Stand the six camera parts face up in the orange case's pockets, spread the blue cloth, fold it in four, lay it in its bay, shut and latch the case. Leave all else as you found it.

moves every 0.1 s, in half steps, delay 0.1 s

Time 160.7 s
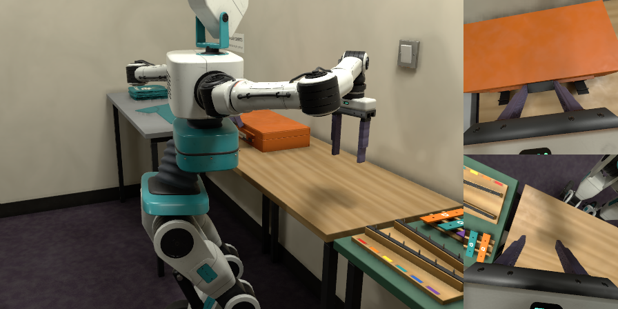C518 R583611576500600500438500578080e550553510 L505632759540590517540500408070e406572725

L500500500500500500514
hold
hold
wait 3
L495500498
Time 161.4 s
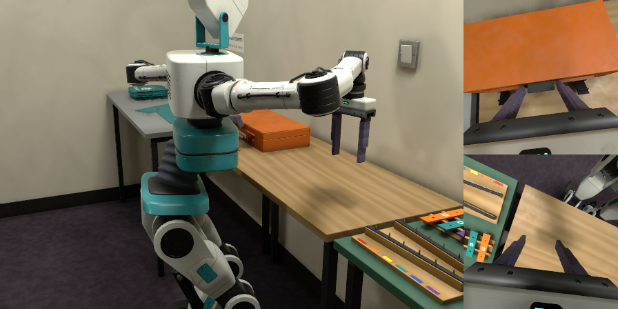C518 R583611577500600500438500578080e550553510 L504632759540590517540500408084e406572725

L480502493499500503500
L464502491499500503460
L450504495500500500460
L443508513500500496460e467490440
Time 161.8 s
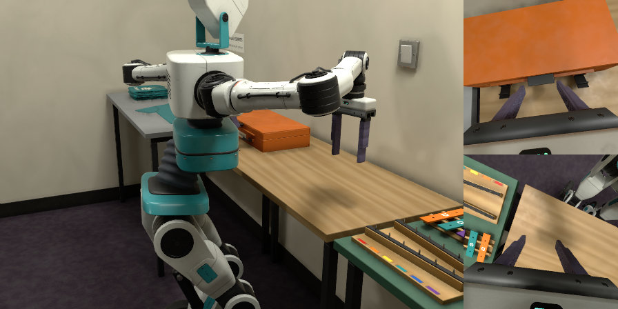C518 R583611577500600500438500578080e550553510 L497632758539590517540500408084e401571718

Re501498502 L443518545502500495500e478436464
L445524571502500495460e494416492
L449526575504500494460e498466496
L457526568504500494464e500510500
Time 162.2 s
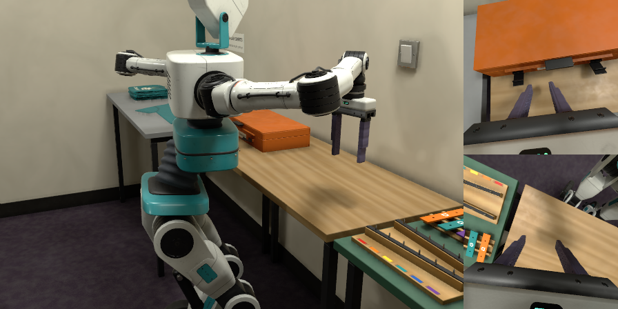C518 R584611577500600500438500578080e549552510 L485637771543588519540500408044e398560713

L470532553e505518511
L486534540e513498525
L502526532e514488529
L510512524e516490528
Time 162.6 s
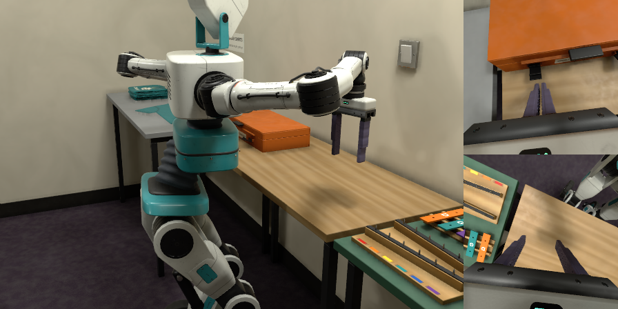C518 R584611577500600500438500578080e550552510 L481644781545587519539500408006e401561718

L515494515
L515478509
L515470505
L518470508
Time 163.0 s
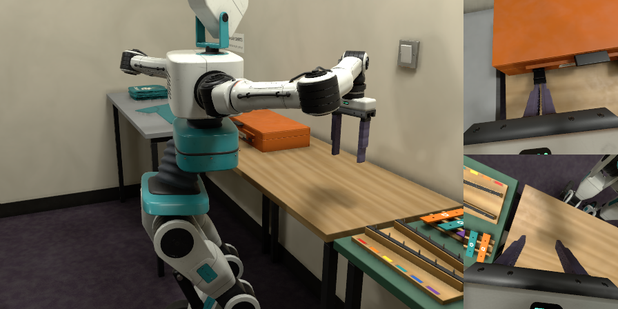C518 R583611576500600500438500578080e550552510 L484640784544588519540500408006e403559721

L523474508
L524478510
L521486509
L518492506
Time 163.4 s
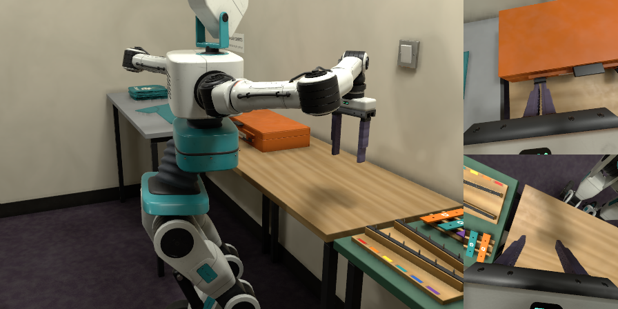C518 R583611576500600500438500578080e550552510 L489635785544588519540500408006e405558724

L513494505
L509496505
hold
L505500502501500497500
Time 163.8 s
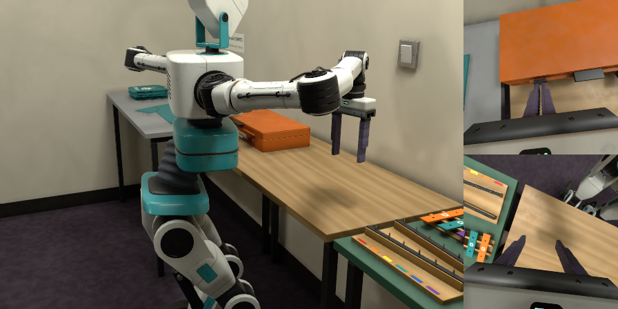C518 R583611577500600500438500578080e550552510 L490635786544588519540500408006e406557725

hold
hold
hold
L493498488
L486496471499500498500
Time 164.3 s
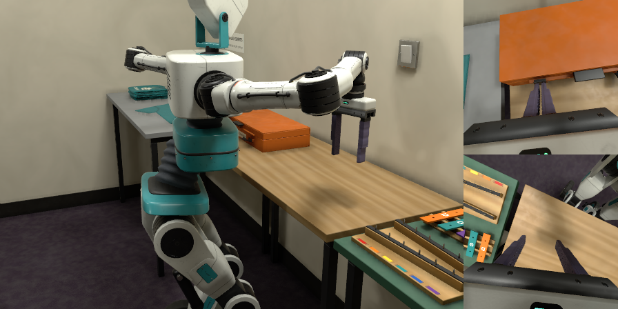C518 R583611577500600500438500578080e549552510 L490635786545587519540500408006e405557724

L486500445496502500500
L496502424491504499500e483496468
L515504405485506500500e488496477
L531508392480508500500e496494491
